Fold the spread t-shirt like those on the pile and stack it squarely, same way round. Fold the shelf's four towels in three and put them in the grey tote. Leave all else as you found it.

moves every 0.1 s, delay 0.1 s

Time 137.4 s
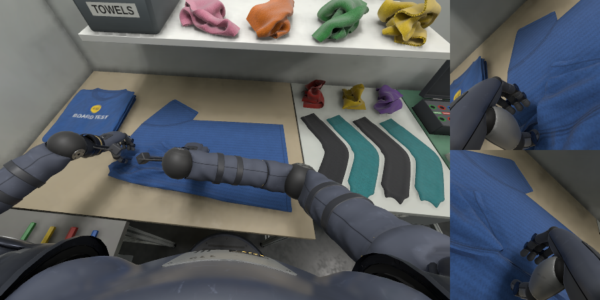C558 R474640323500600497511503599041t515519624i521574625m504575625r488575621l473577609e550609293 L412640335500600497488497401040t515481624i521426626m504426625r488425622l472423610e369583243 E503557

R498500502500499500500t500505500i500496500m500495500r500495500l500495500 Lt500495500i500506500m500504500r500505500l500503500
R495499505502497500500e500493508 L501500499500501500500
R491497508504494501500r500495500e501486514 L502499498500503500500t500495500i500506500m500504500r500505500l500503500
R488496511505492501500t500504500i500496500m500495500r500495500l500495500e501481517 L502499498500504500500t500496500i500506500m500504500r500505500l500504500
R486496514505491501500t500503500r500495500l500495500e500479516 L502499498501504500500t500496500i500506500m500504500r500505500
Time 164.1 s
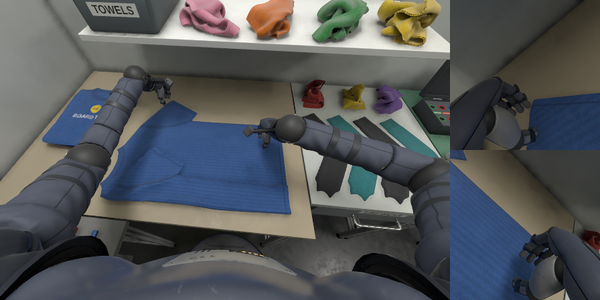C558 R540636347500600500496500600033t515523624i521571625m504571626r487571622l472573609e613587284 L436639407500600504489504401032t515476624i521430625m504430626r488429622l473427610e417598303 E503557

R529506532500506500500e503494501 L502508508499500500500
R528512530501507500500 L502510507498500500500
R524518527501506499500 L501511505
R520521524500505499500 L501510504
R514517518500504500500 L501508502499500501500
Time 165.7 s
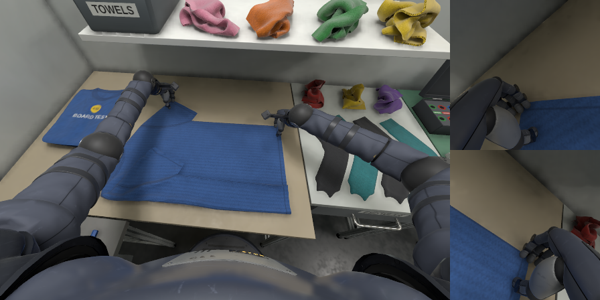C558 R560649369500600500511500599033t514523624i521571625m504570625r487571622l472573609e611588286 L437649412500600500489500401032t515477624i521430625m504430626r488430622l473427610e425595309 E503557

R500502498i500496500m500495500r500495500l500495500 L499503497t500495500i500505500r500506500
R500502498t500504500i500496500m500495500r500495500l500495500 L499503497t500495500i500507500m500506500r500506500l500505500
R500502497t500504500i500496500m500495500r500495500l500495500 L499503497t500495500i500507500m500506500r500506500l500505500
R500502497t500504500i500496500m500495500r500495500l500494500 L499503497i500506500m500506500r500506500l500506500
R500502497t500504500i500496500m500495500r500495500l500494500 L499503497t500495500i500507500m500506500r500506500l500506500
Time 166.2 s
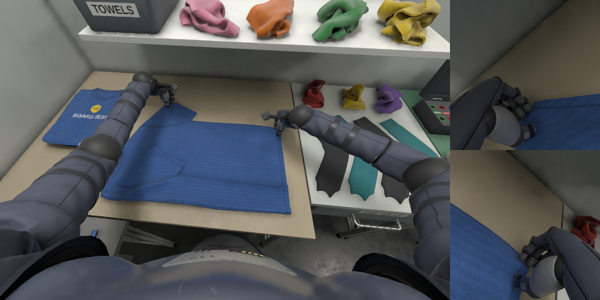C558 R560649368500600500511500599019t515530624i521564625m504562625r487562622l472564609e612588285 L437648411500600501489501401016t515470625i521438626m504440626r488440622l472435610e424596308 E503557

R500502498t500504500i500496500m500496500r500495500l500494500 L500503497t500495500i500507500m500506500r500506500l500506500
R500502498t500504500i500496500m500496500r500495500l500494500 L499503497t500495500i500507500m500506500r500506500l500506500
R500502497t500504500i500496500m500496500r500495500l501494500 L499503497t500494499i500507499m500506499r500506499l500506500
Rt500504500i500496500m500496500r500495500l501494500 L499503497t500494500i500507499m500506500r500506499l500506499
R500502499t500504500i500495500m500496500r500495500l500494500 Lt500494500i500506499m500506500r500506500l500506499
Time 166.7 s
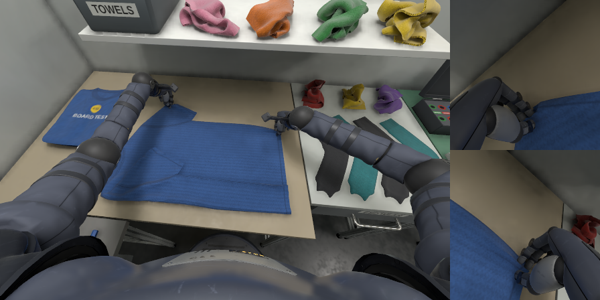C558 R559649367500600500511500599007t515535624i521558625m504556625r487555622l472555610e612588284 L437649410500600501488501401001t515464625i521447626m504448626r488449622l472444610e422597307 E503557

Rt500505500i500495500m500496500r500495500l500495500 Lt500494500i500505499l500506500
Rt500505500i500495500m500495500r500494500 Lt500493499i500503499m500502499r500502500
Rt500506500i500495500m500495500 Lt502481493i499510496m500506496
Rt500503499i500494499m500494499 Lt504469486i498517493m501510495
Ri500493498m500495499 Lt505460479i497522489m501513493
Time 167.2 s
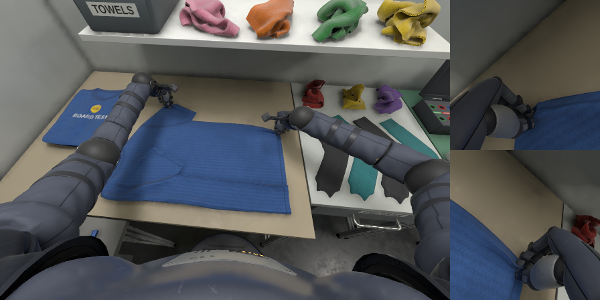C558 R559649367500600500511500599001t515537626i521553626m504551626r487547622l472549610e613588284 L437648409500600500489500401000t514462626i522450625m504450626r488453622l472450610e422597307 E503557

Rt501514496i499493498m501496498 Lt506461480i497521490
R501503499t503527490i498488495m501494496
Rt505539482i497482491m501491494
Rt505540480i498480490m501489494
hold
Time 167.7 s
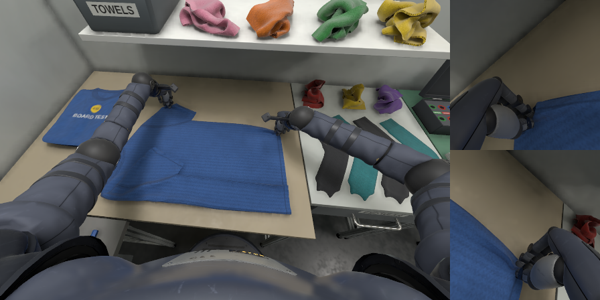C558 R559649367500600500511500599000t514538625i522552626m503551626r487547622l472549610e613588284 L437648409500600500489500401000t514461625i522450625m504450626r488453622l472451610e422597307 E503557

R500501500501500500500 L499498499501500500500
R500496499503500499500 L499485498503500500500
R500492497504500499500 L499474496505500499500
R500491496505500500500 L500470492505500499500
R500491495506500500500 L499472488505500499500
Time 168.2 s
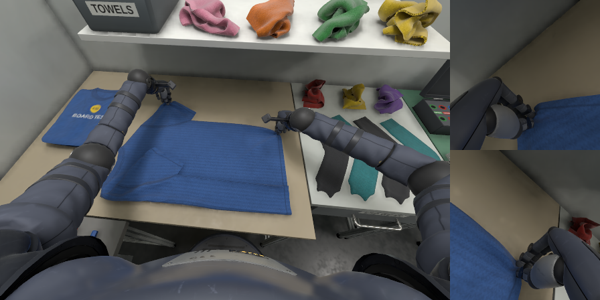C558 R559646366500600505511495599000t514539625i521552626m505551626r487547622l472549610e614588282 L437641408501600505489506401000t514461625i522450626m504450626r488453622l472451610e418599303 E503557

R500492495506500499500 L499474486506500499500
R500493494505500499500 L498476484505500500500
R499493493505500500500 L498476482505500500500
R499493492506500500500e506498494 L498477479505500499500
R500493491506500499500 L498479475505500499500
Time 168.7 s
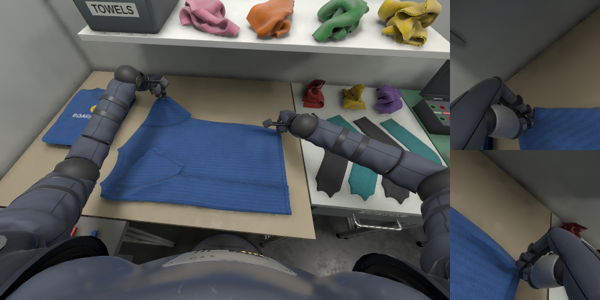C558 R559643363501599514511486598000t514539625i521552626m505551626r487547622l472549610e617588279 L436629401501599515489515402000t514461625i522450626m504450627r488453622l472451610e409603295 E503557

R499494491505500499500 L497480473505500499500
R499495490505500500500 L497482472505500499500
R499495490506500500500 L497483471505500499500e479502475
R499495489506500499500 L497485469505500499500
R499495488505500499500 L497487467505501500500
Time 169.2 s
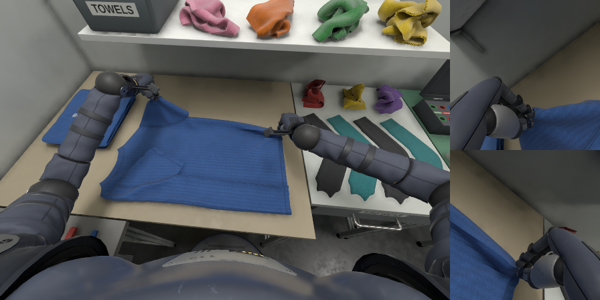C558 R559639358502597526510474596000t514539625i521552626m505551626r487547622l472549610e620588274 L434617385503597526490526404000t514461625i522450626m504450627r488453622l472451610e398606283 E503557

R499497488505500499500 L496490466505501500500
R499497491504500500500 L497493472504500499500
R500499495502500500500 L499497486502500499500
R500500499 L500499497
hold
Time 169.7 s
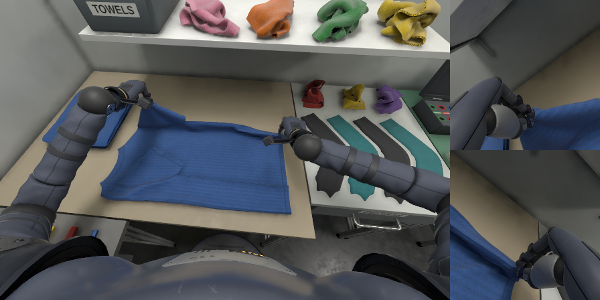C558 R558637354503595532510467594000t514540625i521552626m505551626r487547622l472549610e622589271 L433613372504594533489533406000t514461625i522450626m504450627r488453622l472451610e390606270 E503557

hold
hold
L500500499
hold
L499501500
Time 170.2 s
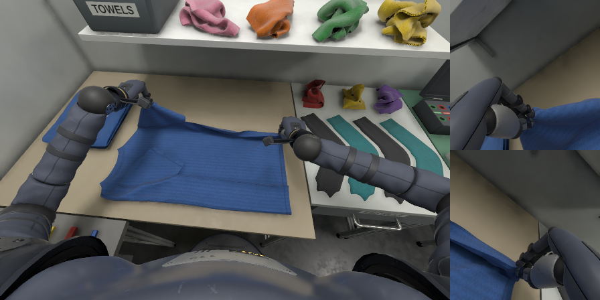C558 R558638354503595532510468594000t514540625i521552626m505551626r487547622l472549610e622589271 L433613372504595532489533406000t514461625i522450626m504450627r488453622l472451610e390606270 E503557

hold
hold
hold
hold
hold
hold
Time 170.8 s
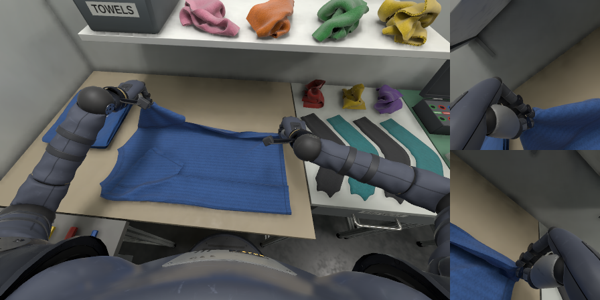C558 R558638354503595532510468594000t514540625i521552626m505551626r487547622l472549610e621589271 L433613372504595532489533406000t514461625i522450626m504450627r488453622l472451610e390606270 E503557

hold
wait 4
R500499495503500500500 L499498484503500500500
R499498489505500500500 L497496469505500500500
R498498486506500499500 L497496462506500499500
R498499486506500499500 L497498463506500499500
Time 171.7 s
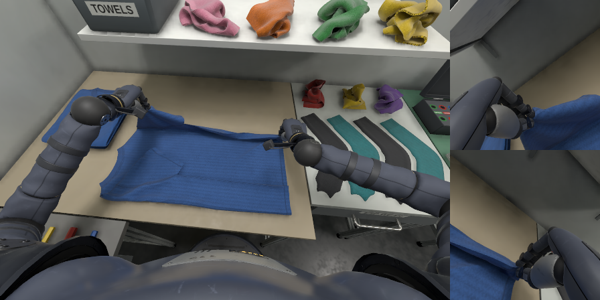C558 R558637351504593537510463592000t514540625i521552626m505551626r487547622l472549610e622590269 L432612364504593537489537408000t514461625i522450626m504450627r488453622l472451610e387606263 E503557

R499501488505500499500 L497503465505500500500
R500501489505501500500 L497506466505500500500
R499501488505501500500 L497508466505500499500
R499502488506500499500e502502493 L496509466505500499500
R499503489506500499500 L496511468505500500500
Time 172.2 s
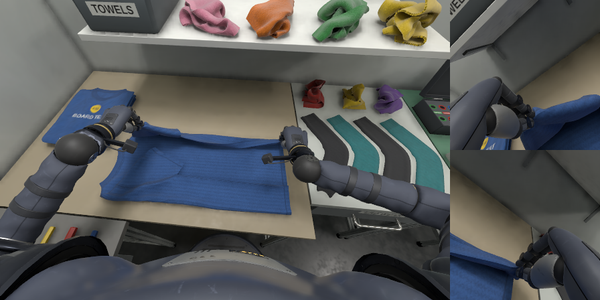C558 R557637346505589545510455589000t514540625i521552626m505551626r487547622l472549610e623592264 L430614347505589546490546412000t514461625i522450626m504450627r488453622l472451610e383607239 E503557

R499504490505500500500 L497514470505500500500
R499505491505500500500 L498517472505500499500
R499504491505500499500 L498518474505500499500
R499505491505500499500 L498520476505500500500
R499506492506500499500 L498521479506500500500
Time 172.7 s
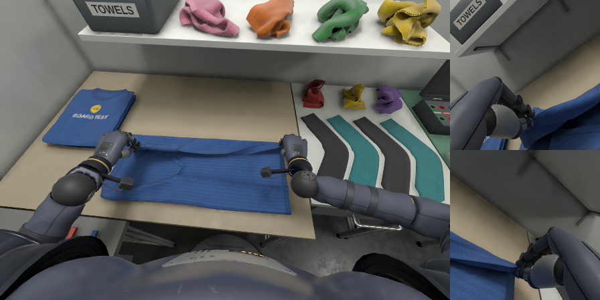C558 R557639341506584554509446583000t514540625i521552626m505551626r487547622l472549610e623595260 L428621331506584554491554417000t514461625i522450626m504450627r488453622l472451610e391607213 E503557

R499506494506500500500 L498523482506500499500
R499507495505500500500 L498525484505500499500
R500507496505500499500 L499525487505500500500
R500508496506500499500 L499526490505500499500
R500508497506500500500 L499527493505500499500
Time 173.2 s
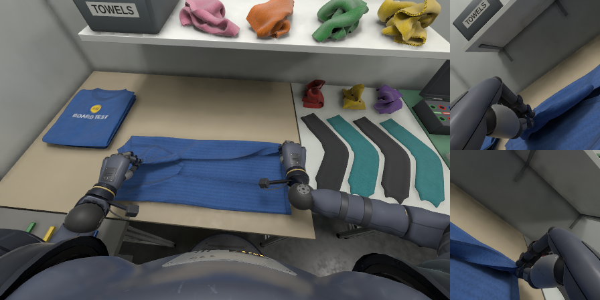C558 R556642338507578562509437578000t514540625i521552626m505551626r487547622l472549610e622598257 L427634322507578563491563423000t514461625i522450626m504450627r488453622l472451610e403607196 E503557

R500508498505500500500 L500525495505500500500
L500516498503500500500
hold
R499500500 L500500500
hold
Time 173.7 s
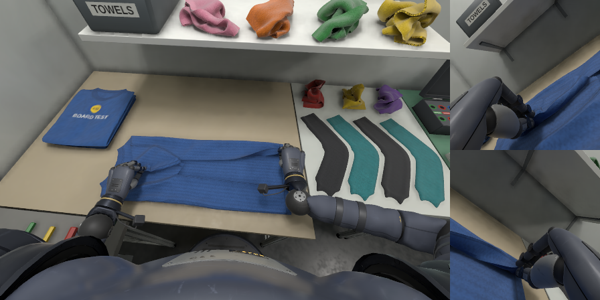C558 R556645337507573568508432573000t514540625i521552626m505551626r487547622l472549610e621600255 L427643320507573568492568427000t514461625i522450626m504450627r488453622l472451610e410609193 E503557

hold
hold
hold
L500500501
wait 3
R500500496 L500500497
